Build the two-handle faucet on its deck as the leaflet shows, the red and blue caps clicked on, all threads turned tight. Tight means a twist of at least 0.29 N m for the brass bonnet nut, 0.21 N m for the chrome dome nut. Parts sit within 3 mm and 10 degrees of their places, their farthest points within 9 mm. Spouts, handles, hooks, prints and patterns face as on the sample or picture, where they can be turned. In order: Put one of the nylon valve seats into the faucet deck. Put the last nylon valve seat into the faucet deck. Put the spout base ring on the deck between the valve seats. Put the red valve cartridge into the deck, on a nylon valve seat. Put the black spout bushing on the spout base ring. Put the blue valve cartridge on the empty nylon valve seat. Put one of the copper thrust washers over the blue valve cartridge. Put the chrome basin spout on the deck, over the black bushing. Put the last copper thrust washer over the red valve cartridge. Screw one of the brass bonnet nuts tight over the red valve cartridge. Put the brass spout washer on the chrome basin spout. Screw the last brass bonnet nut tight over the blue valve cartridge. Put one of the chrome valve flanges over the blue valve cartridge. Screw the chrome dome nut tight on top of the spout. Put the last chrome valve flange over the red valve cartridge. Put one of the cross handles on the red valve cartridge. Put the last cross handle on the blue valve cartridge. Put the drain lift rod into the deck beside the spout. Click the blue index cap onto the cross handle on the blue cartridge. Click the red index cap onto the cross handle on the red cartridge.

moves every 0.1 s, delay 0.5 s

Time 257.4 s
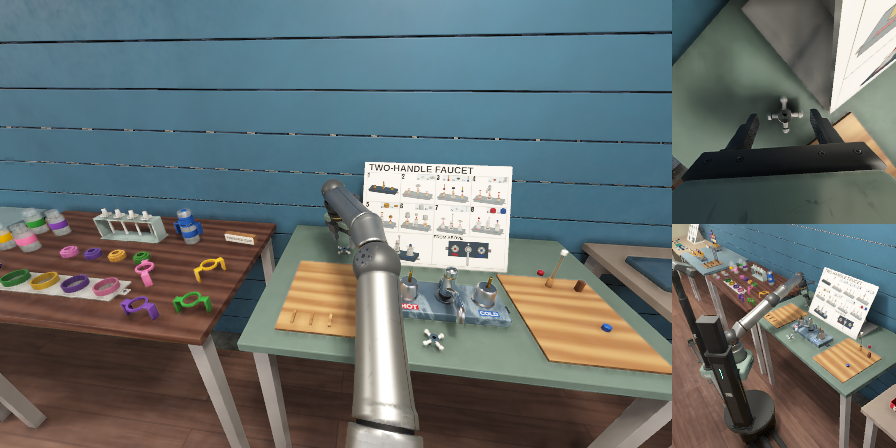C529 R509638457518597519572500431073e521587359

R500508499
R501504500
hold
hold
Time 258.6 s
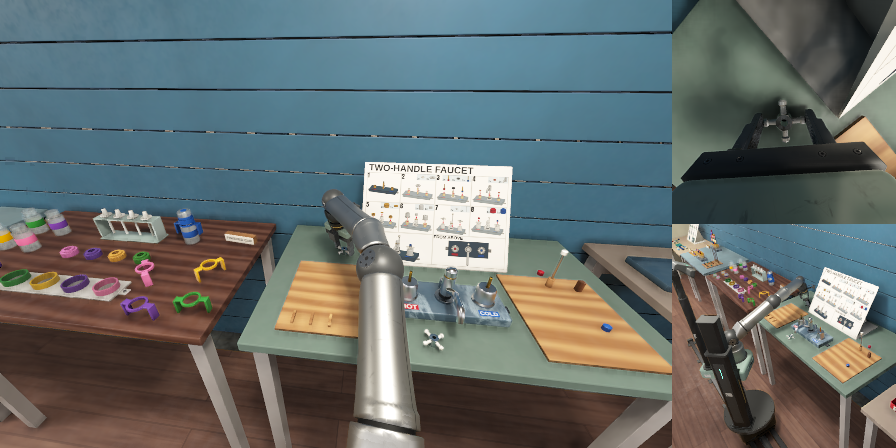C529 R509646457518597518571500430060e523589359

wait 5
R501500500
hold
hold
hold
R500491500
R500481500
R499466500
R501456498500499500500
R508455488500496500500e511479490
R517462477500494500500
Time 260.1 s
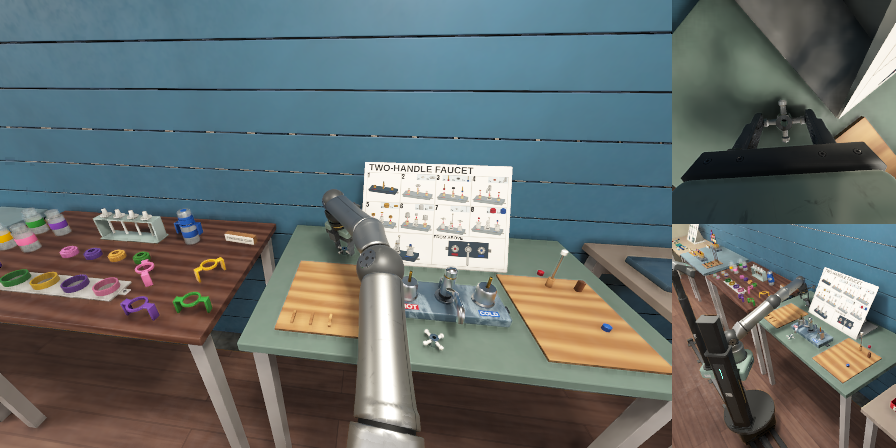C529 R510646457518597518571500430060e523589359

R525474467500491501500
R528486460499488501500
R531492457499487500500
R530492457499487500500
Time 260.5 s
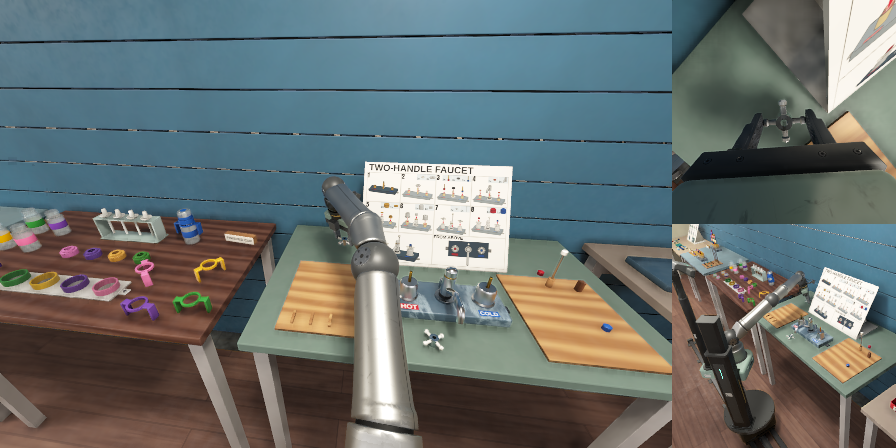C529 R510630456518597519572500431060e523583357

R530492457499487501500
R531493457499487501500
R531492457500487500500
R531492458500487500500
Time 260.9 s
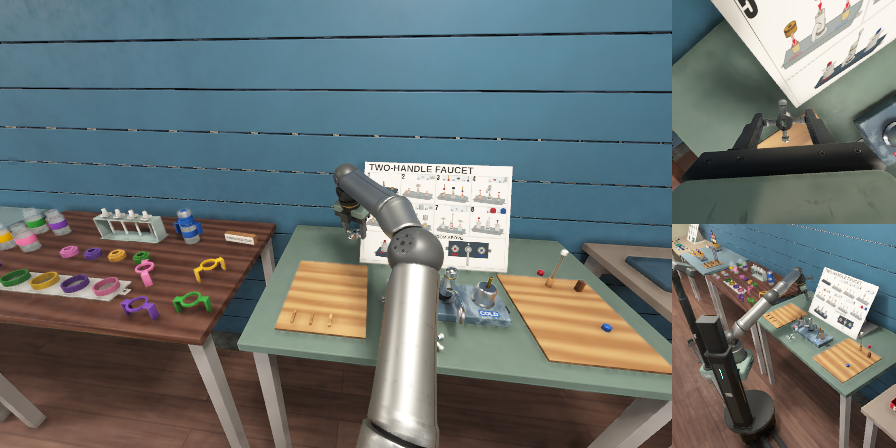C529 R521621441515597521582500443060e545566341

R531492458499487500500
R530492458500487500500
R527494462500488500500
R524497468500491500500
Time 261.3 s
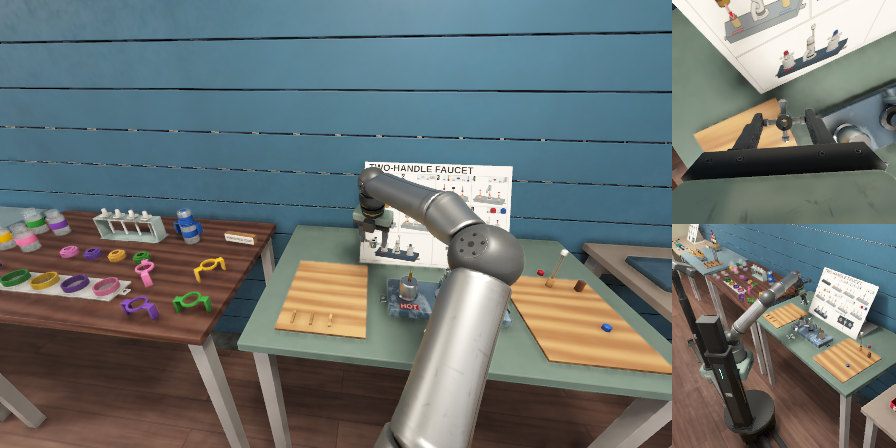C529 R534617422510597524592500460060e560556320

R516502479500494500500
R509504488500496500500
R503504496
hold
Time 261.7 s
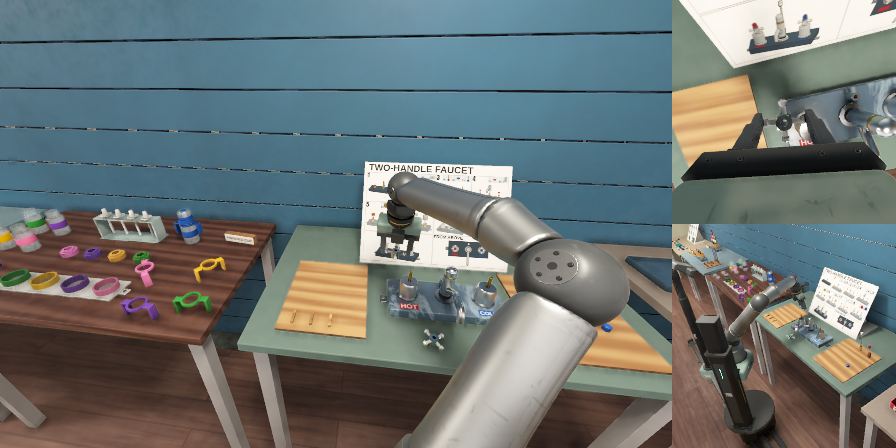C529 R546614406506596526597500477060e568552304

hold
hold
R501505500
R500510500500500499500
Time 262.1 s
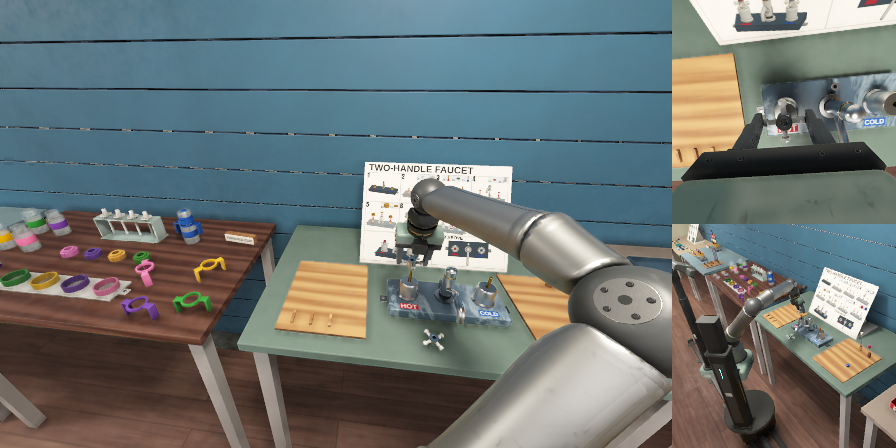C529 R553614395503596526599500488060e573551292

R500511500
R500509500
R500506500
R500502500
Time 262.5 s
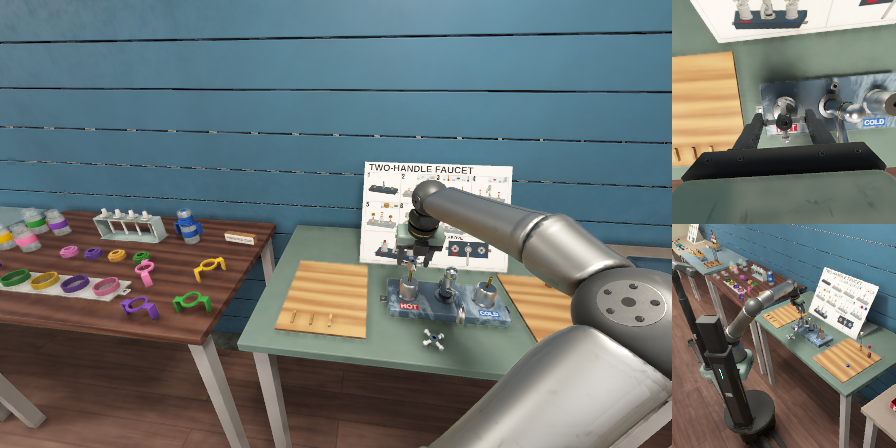C529 R554615395503596526599500488060e573551292

hold
hold
R500507500
R500515500500500501500
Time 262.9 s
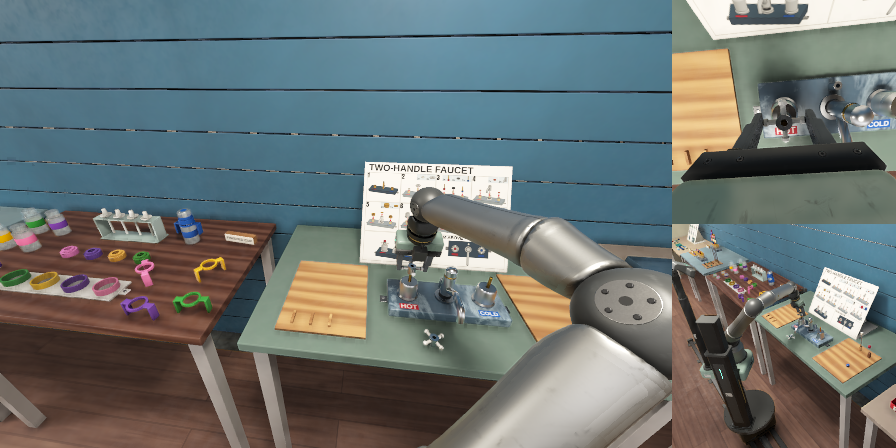C529 R553619395504596526599499488060e573552293

R500519500
R501522500e508508504
R501522500
R500521500
R500519500
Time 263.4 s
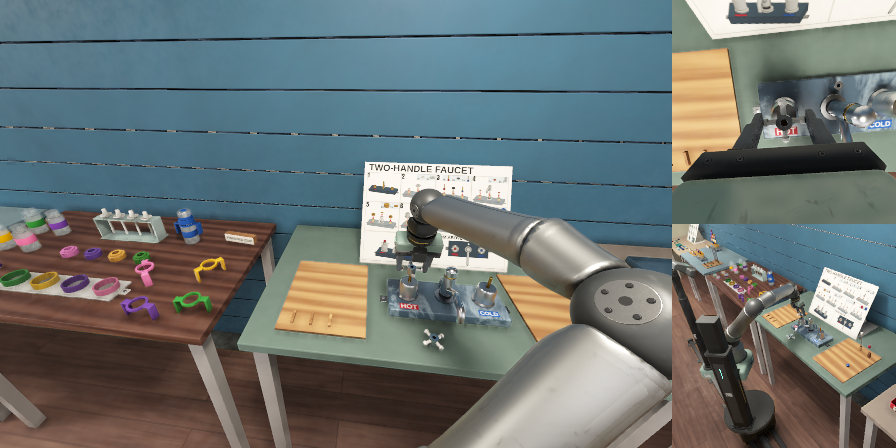C529 R553620396504596527599499488060e574552293

R500521500
hold
R500519500
hold
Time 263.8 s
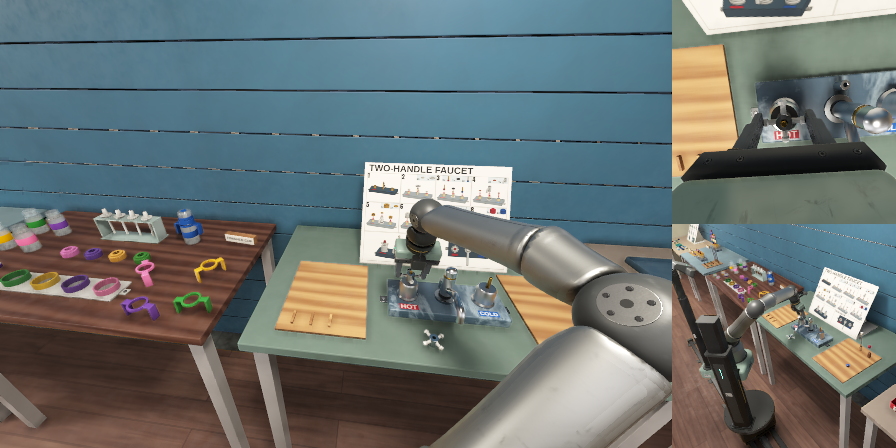C529 R553626396503596527599500488061e576554294

hold
R500508500
R500502500498500501511
R500500500
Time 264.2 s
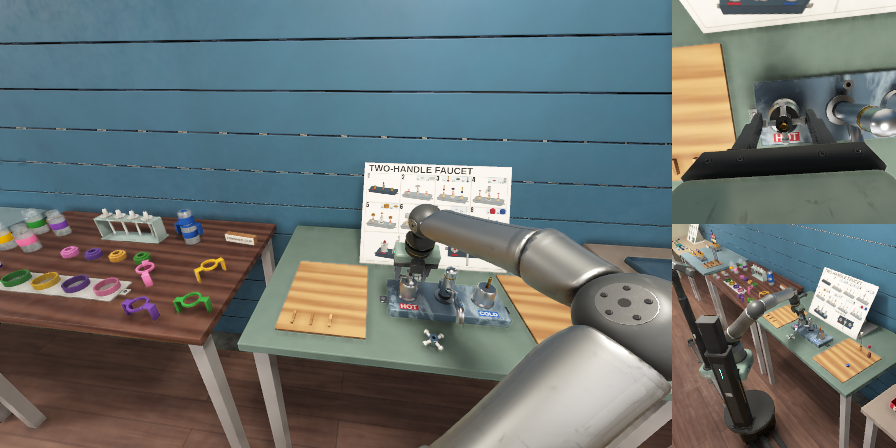C529 R553628396504596528599500488061e576555295

hold
hold
hold
R500493500
R501485499500499499500
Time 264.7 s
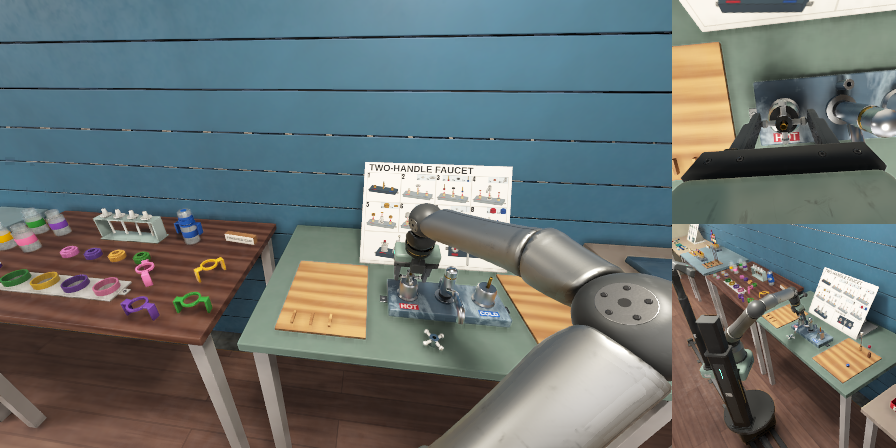C529 R554628395503596526599500488071e576555294

R502478492498492497500
R504477483496483495472
R506488475493475494500
R507503469491469493500e514510486
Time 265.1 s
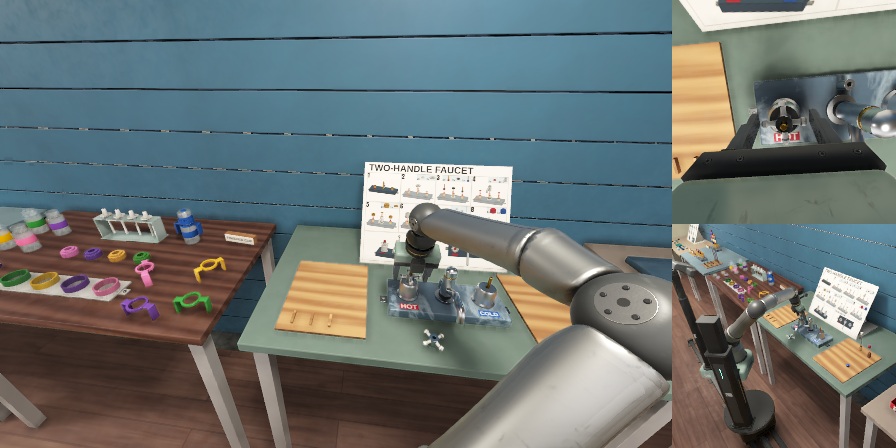C529 R553628395503596526599500488071e576554294

R508511467491467492500e517514486
R508512466491467493500
R508513467490466495500
R508514467489466496500
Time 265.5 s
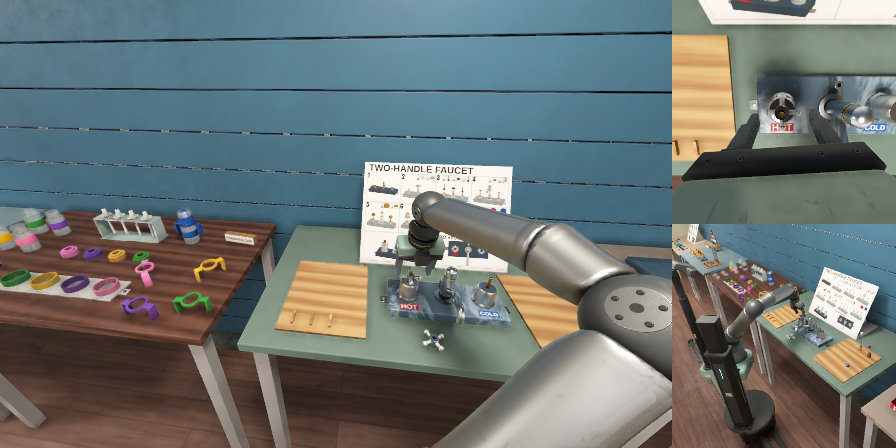C529 R555619390504597523600495505045e576553289

R508515467490466496500
R507517468490467497500e516518488
R506522474492473499500
R505527481494480499500
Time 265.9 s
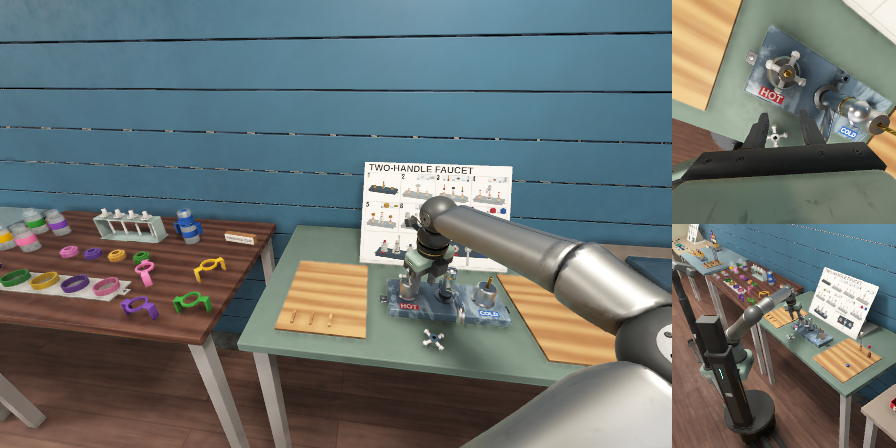C529 R558622378506599513587488548043e582558284

R502522489496489499500
R500515497498496500500
R500507500
hold
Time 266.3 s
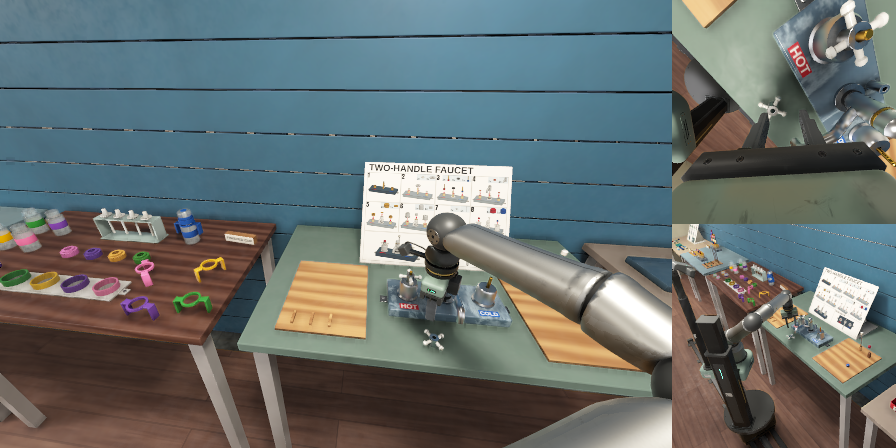C529 R561630362508600501547496588043e590567277

hold
hold
R500505500500501500500
R500511500500502500500
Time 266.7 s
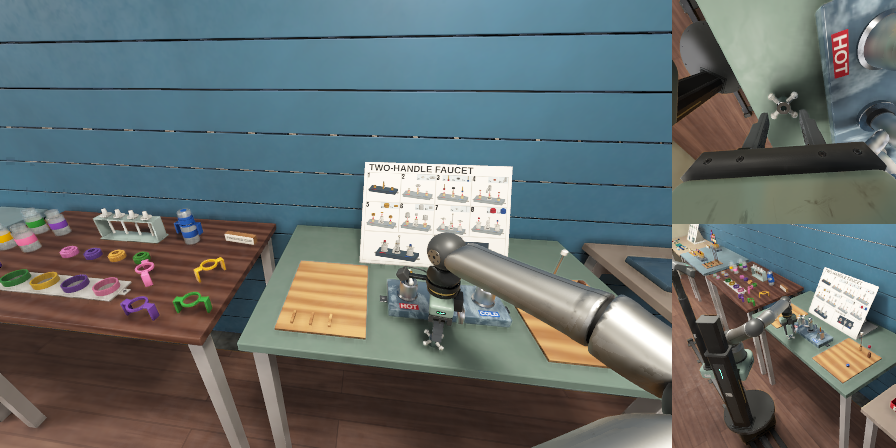C529 R562638358508600497533500594043e592569277

R500516500500502500500
R500517500e505508503
R500514500
R500509500
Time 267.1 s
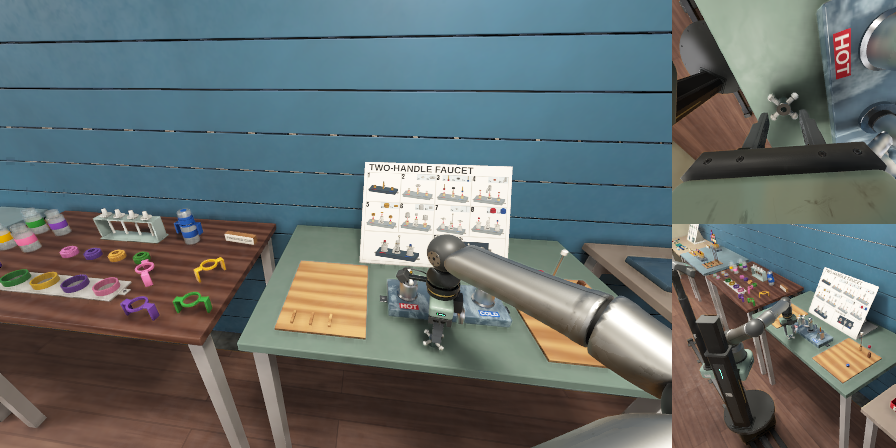C529 R562638358508600497534500594043e592569277

R500504500
hold
hold
R500500500500500500460
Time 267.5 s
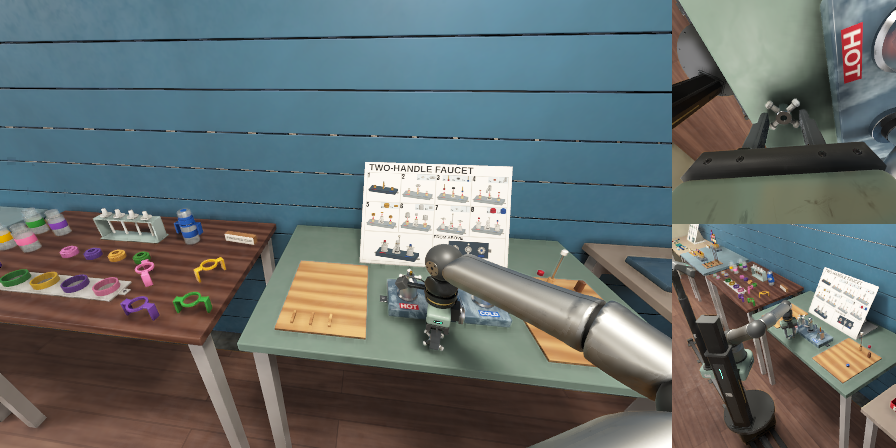C529 R562646358508600497536500593043e594572278

R500500500500500500460
R500500500500500500465
hold
hold
hold
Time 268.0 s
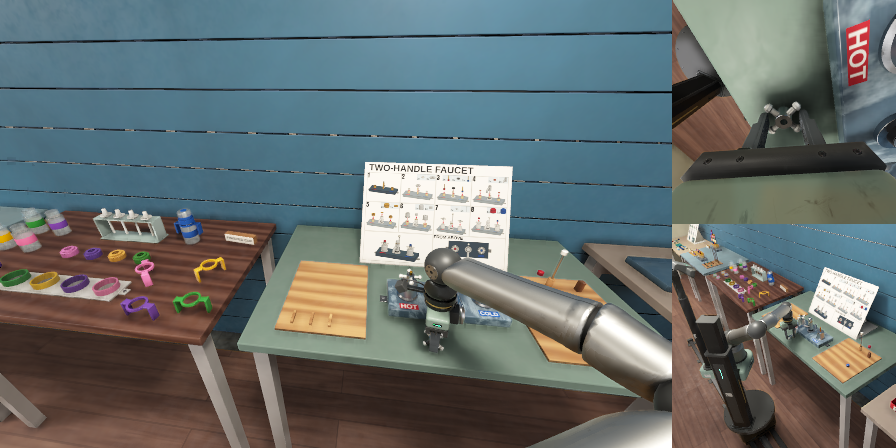C529 R562647358508600497536500593043e594572279

Re496493499
Re486479498
Re478469499
Re476468500
Re475469501
Re473471502
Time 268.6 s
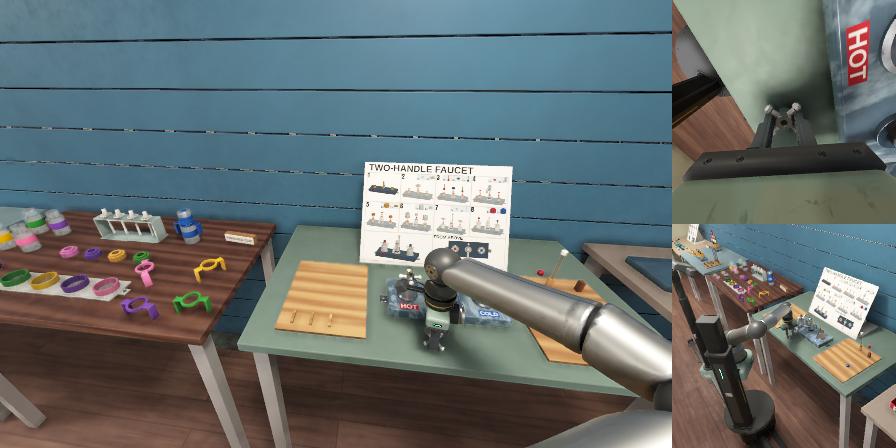C529 R562647358508600497536500593029e594572279

Re472473503
Re472476504
Re472478505
Re472480506
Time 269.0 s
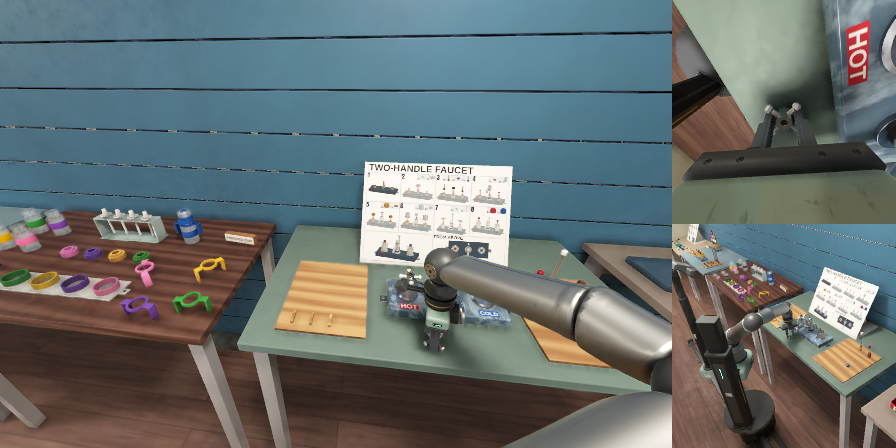C529 R562647358508600497536500593029e583558279

Re473482506
R499495499
R499490497
R499486487e486489484
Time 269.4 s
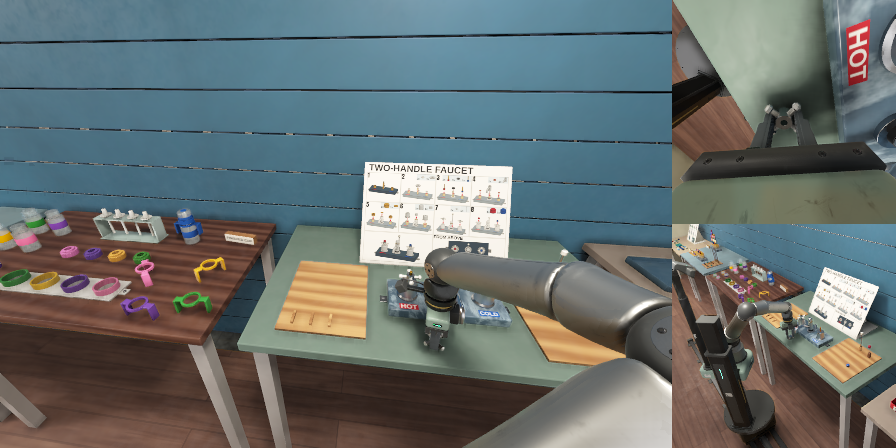C529 R562647358508600497536500593029e571547281

R497485477
R497488472
R497493473e477487477
R497497480e480490485
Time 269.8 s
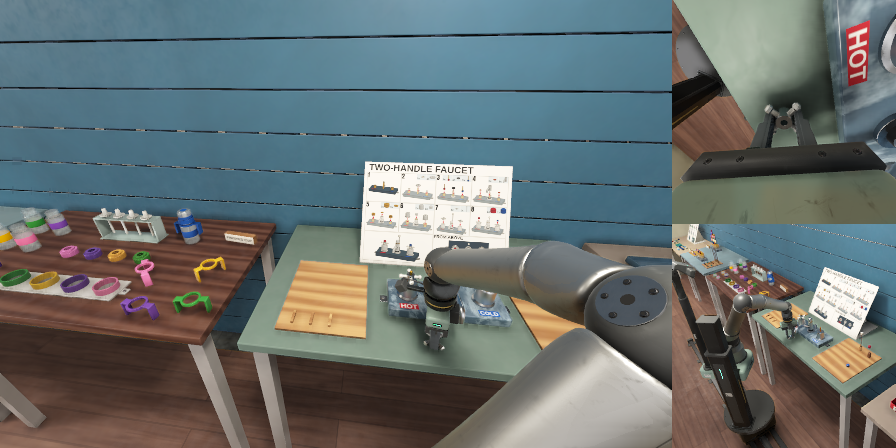C529 R562645357508600497536500593029e563541281

R498499487e488495491
R500500494
hold
hold
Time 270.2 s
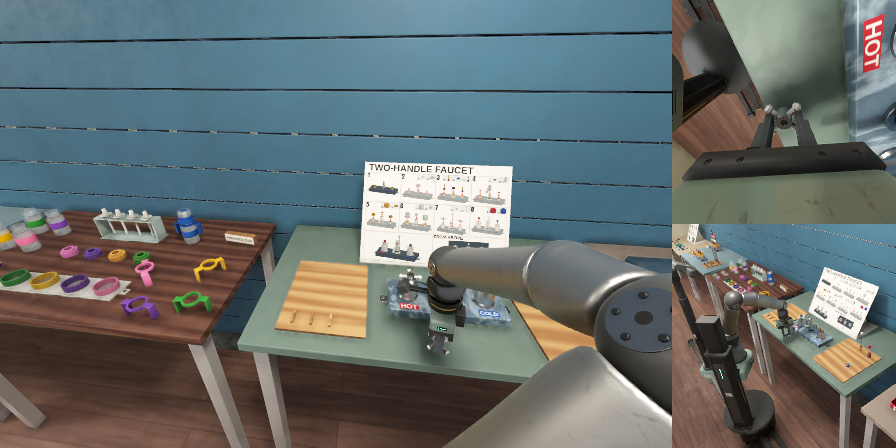C529 R561640349509600497536500593029e556537272

hold
Re492496503
Re482493506
Re479492507
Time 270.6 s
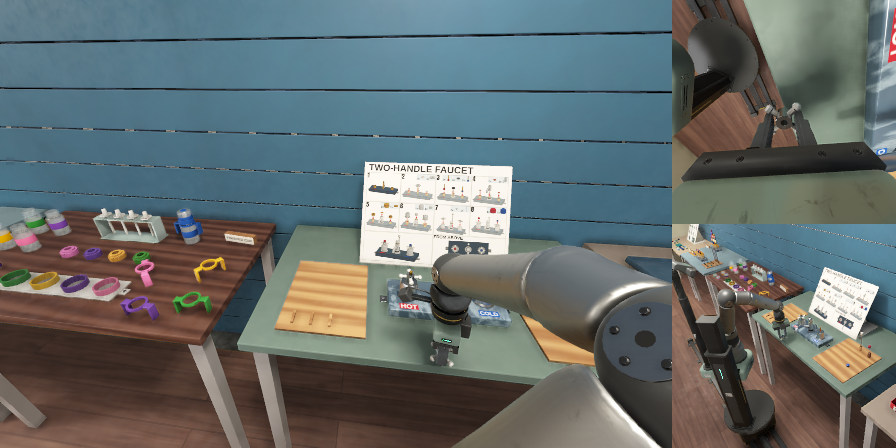C529 R560639343508600497536500593029e550534268

hold
hold
hold
B498498500
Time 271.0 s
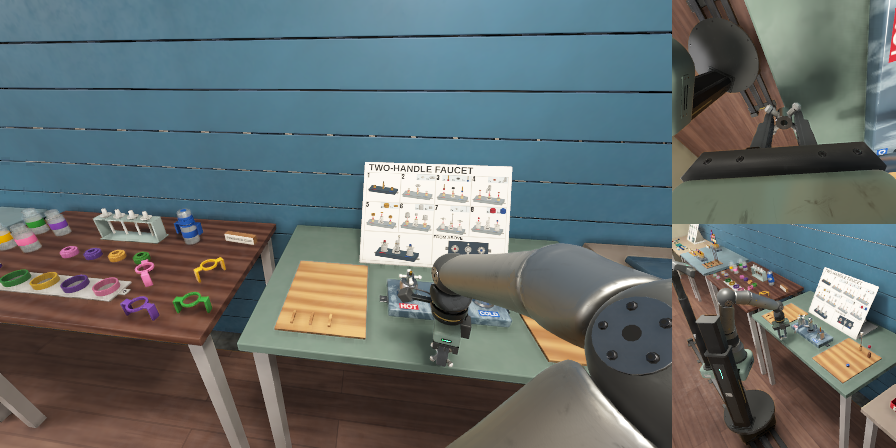C529 R560639343508600497536500593029e549534268

B492492500
B484484500
B476476500
B469469500
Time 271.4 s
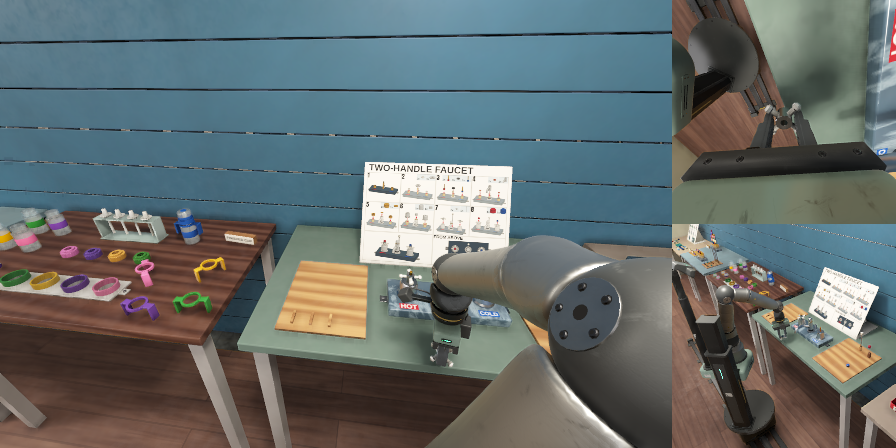C529 R560639343508600497536500593029e543532270

B463464500
B458459500
B455456499
B454455499
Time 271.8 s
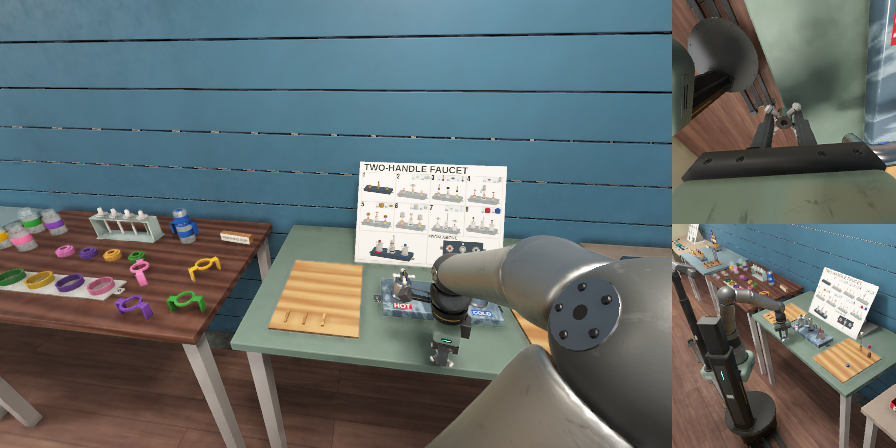C529 R560639343509600497536500593029e544532270

B455454500
B456456500
B458460500
B464464500
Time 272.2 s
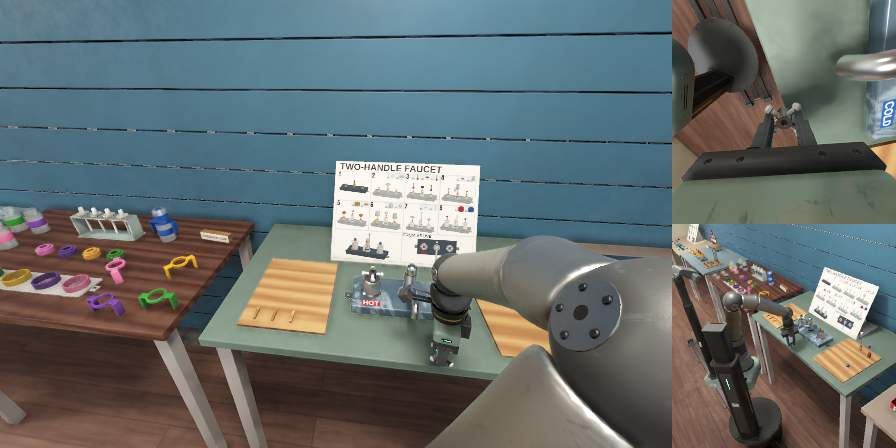C529 R560639343508600497536500593029e543532270

B470469500
B476476500
B483484500
B492492500
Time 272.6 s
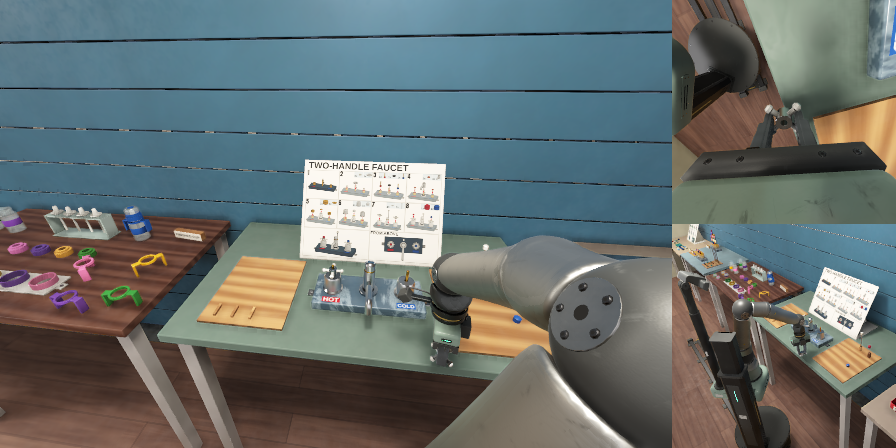C529 R560639343508600497536500593029e543532270

hold
hold
hold
hold
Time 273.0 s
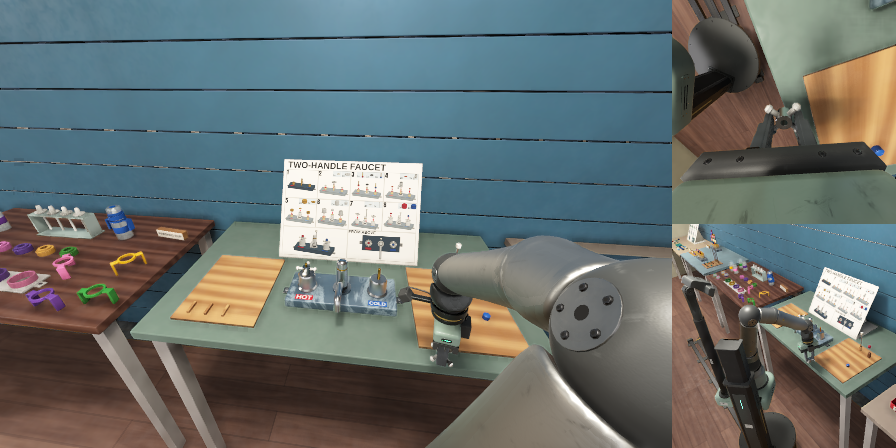C529 R560639343508600497536500593029e543532270

hold
R499492501
R498483503500501500500
R493473511500504500500
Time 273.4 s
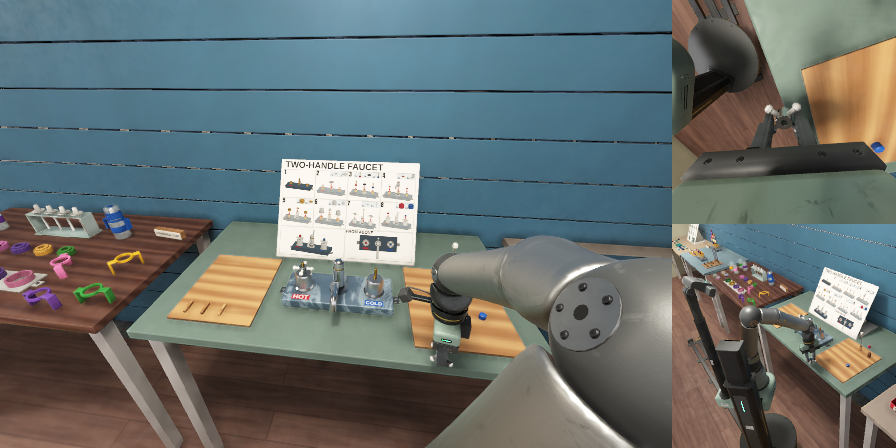C529 R560639343508600497536500593029e543532270

R488467522500506500500
R482471532500509500500
R478478538500511501500e503502526
R475484542500512501500e520508530
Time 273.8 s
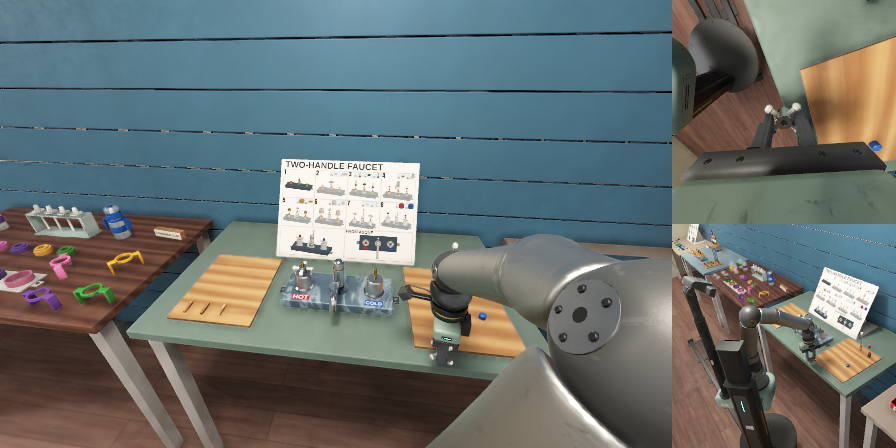C529 R560636344508600497536500593029e542531269

R475488543500513500500e523511535
R474489545500513500500e517512539
R474488545500512500500
R474488545501512500500
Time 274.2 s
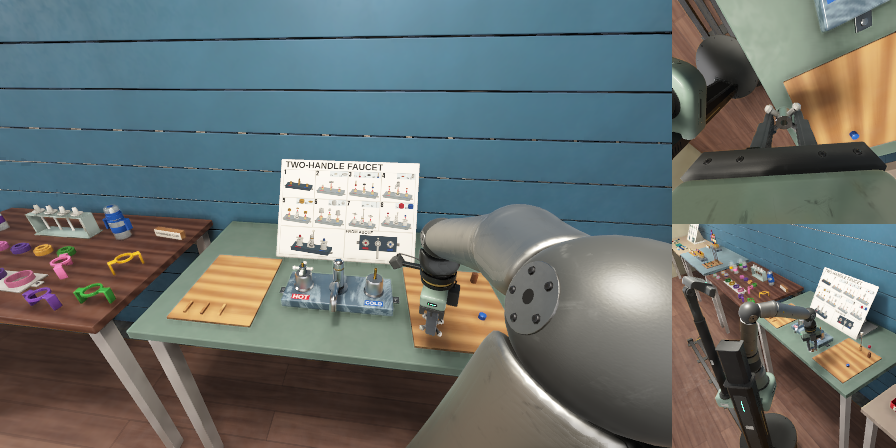C529 R553623356508600496548500588029e539530276

R474489544501513500500
R476492539500512500500
R479495534500510500500
R485499524500507500500
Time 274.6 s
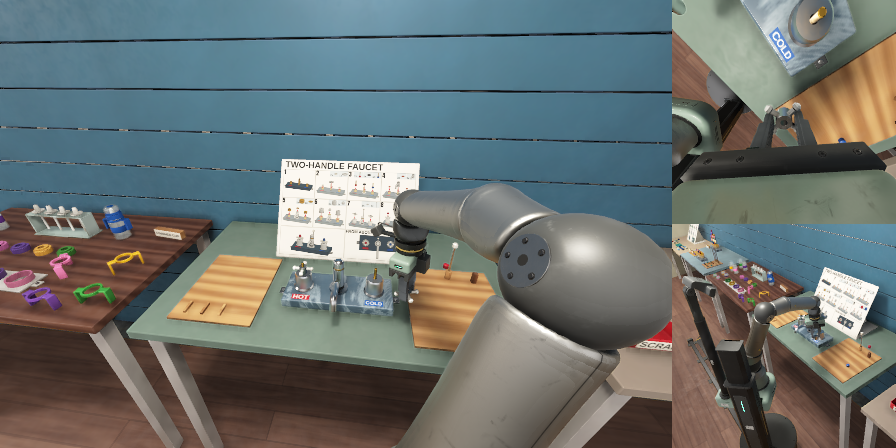C529 R542618376506600494564501577029e547536293

R491502514500504500500
R497502506
R499501502
R500500500501500500500
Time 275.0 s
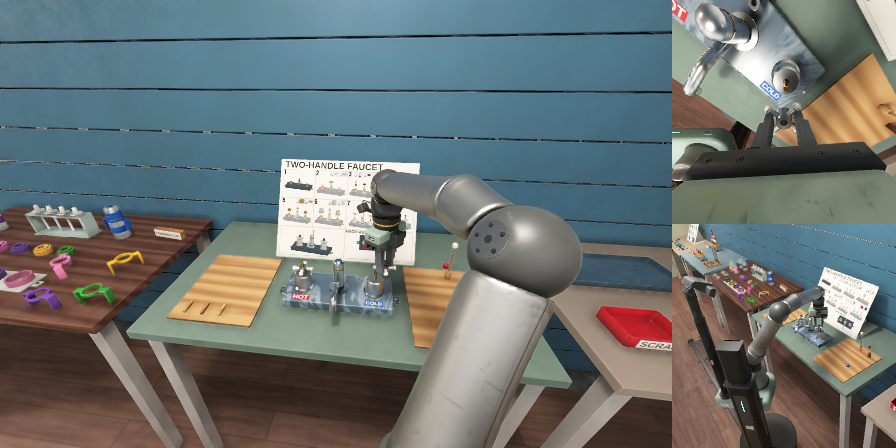C529 R531614393505600492577501564029e549543310

hold
hold
R500505500e498500501
R500510500e499501501
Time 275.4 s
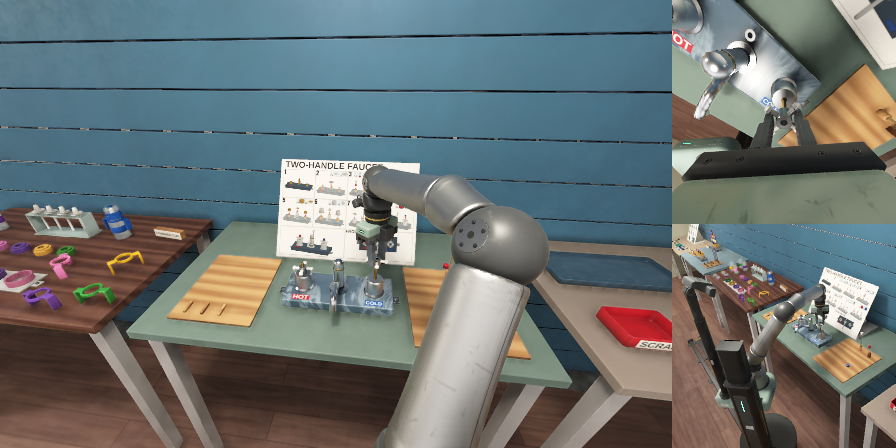C529 R529615397505600492579501561029e548545315

R500510500e501501502
R500509500e502501502
Re501501501
R500502500
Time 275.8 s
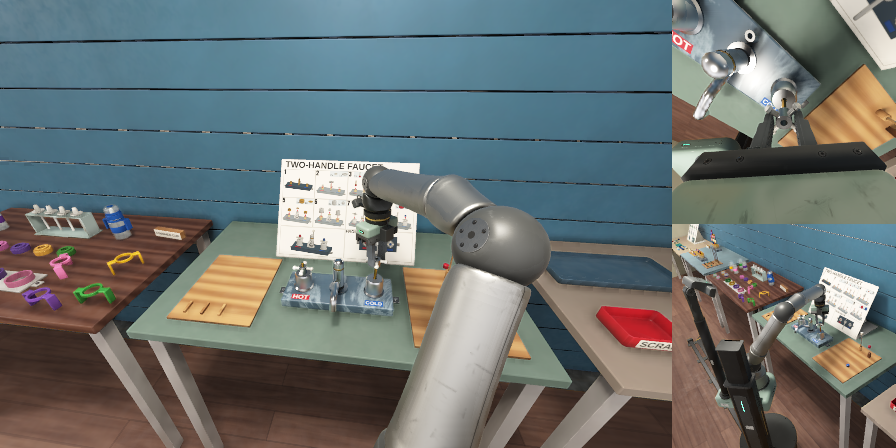C529 R529616397505600493579501561029e548545314

hold
hold
hold
hold
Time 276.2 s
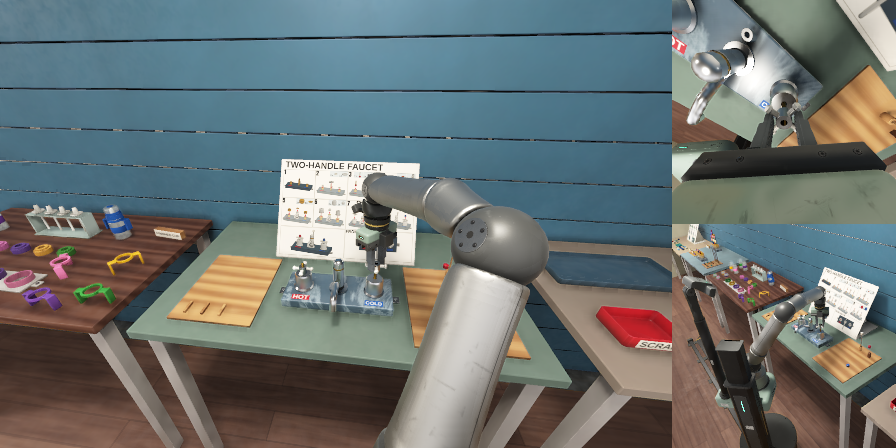C529 R529620397505600493579501561029e548546315

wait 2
R499508500
R499515500
R500519500
R500525500
R500525500
R500523500
R500521500
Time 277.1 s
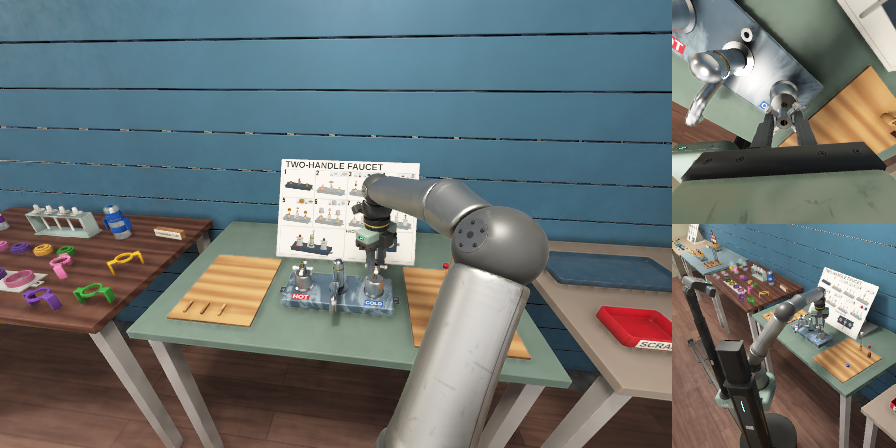C529 R529620397505600493579500561029e549546315

R499520500
R499521500
hold
hold
